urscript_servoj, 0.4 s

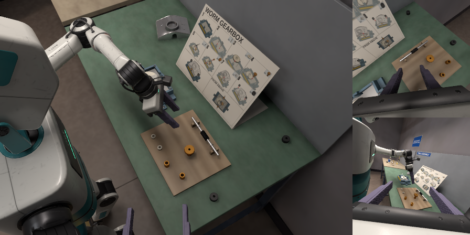R joints -31 34 64 134 -45 82 -55, 279 -266 233, 47 87 -12, 88 -45 14, 128. L joints 91 31 -81 113 -108 82 53, 487 31 116, 41 -23 -89, -49 -87 0, 60. Torso joints 340. Base. Camera 250 -445 936, 25 48 -84, 88 -48 -2
servoj([-0.5364, 0.5933, 1.1216, 2.3432, -0.7879, 1.4226, -0.9665]) # right
rq_move(0) # right
servoj([1.5850, 0.5331, -1.4166, 1.9747, -1.8832, 1.4263, 0.9311]) # left
rq_move(135) # left
set_torso([0.340])
set_base([0.000, 0.000, 0.0000])

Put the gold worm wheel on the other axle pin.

servoj([-0.5351, 0.5965, 1.1236, 2.3447, -0.7862, 1.4204, -0.9633]) # right
servoj([1.5620, 0.3190, -1.4318, 1.8256, -1.9026, 1.3625, 0.8266]) # left
